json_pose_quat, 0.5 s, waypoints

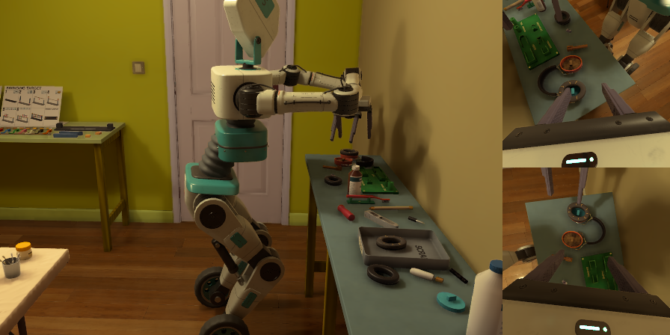R 517 -5 152, 18 21 -96, 87 -49 6, 107. L 533 191 85, -32 -47 -82, -83 56 0, 76. Base. Camera -210 -1842 608, 15 94 -30, 99 -16 1
{"right": {"position": [0.517, -0.005, 0.152], "rotation": [0.046, -0.853, -0.502, -0.135], "gripper": 0.107}, "left": {"position": [0.533, 0.191, 0.085], "rotation": [0.265, 0.447, -0.843, 0.141], "gripper": 0.076}, "base": [0.000, 0.000, 0.000]}

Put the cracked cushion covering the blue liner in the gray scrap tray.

{"right": {"position": [0.542, 0.115, 0.115], "rotation": [0.090, -0.862, -0.466, -0.179]}}
